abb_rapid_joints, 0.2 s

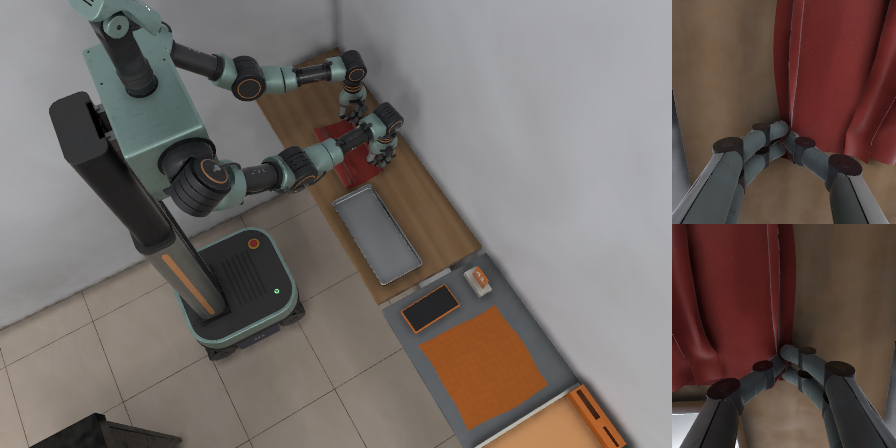R joints 41 -13 45 -7 -88 10, 602 -99 23, -3 4 -100, 100 -1 -3, 0, tips 0 -7 146, 12 5 147, -12 4 147. L joints 42 -14 42 -7 -86 10, 604 92 23, -3 -5 -100, -100 0 3, 0, tips 0 7 146, 12 -4 147, -12 -4 147. Torso joints 825. Base. Camera 100 -859 1493, 17 39 -91, 89 -46 -3
T_ROB_R: MoveAbsJ [40.8,-13.2,45.0,-7.3,-87.6,9.6], vmax, fine, tool0;
T_ROB_R: g_MoveTo 0.0;
T_ROB_R: Set_thumb [0.0,-7.4,146.2];
T_ROB_R: Set_index [11.5,4.7,147.2];
T_ROB_R: Set_middle [-11.5,3.7,146.6];
T_ROB_L: MoveAbsJ [42.2,-13.6,42.2,-7.0,-86.4,9.6], vmax, fine, tool0;
T_ROB_L: g_MoveTo 0.0;
T_ROB_L: Set_thumb [0.0,7.0,145.5];
T_ROB_L: Set_index [11.5,-4.2,146.8];
T_ROB_L: Set_middle [-11.5,-4.5,146.7];
Set_torso [825.3];
Set_base [0.0,0.0,0.0];

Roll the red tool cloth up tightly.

T_ROB_R: MoveAbsJ [42.0,-10.9,47.2,0.5,-93.4,8.2], vmax, fine, tool0;
T_ROB_R: g_MoveTo 0.5;
T_ROB_R: Set_thumb [0.0,6.1,139.5];
T_ROB_R: Set_index [11.5,-6.5,142.2];
T_ROB_R: Set_middle [-11.5,-4.7,142.2];
T_ROB_L: MoveAbsJ [42.5,-11.4,46.3,0.3,-92.9,8.3], vmax, fine, tool0;
T_ROB_L: g_MoveTo 0.2;
T_ROB_L: Set_thumb [0.0,-5.0,140.0];
T_ROB_L: Set_index [11.5,4.8,142.8];
T_ROB_L: Set_middle [-11.5,4.8,142.8];
Set_base [0.1,0.0,0.0];
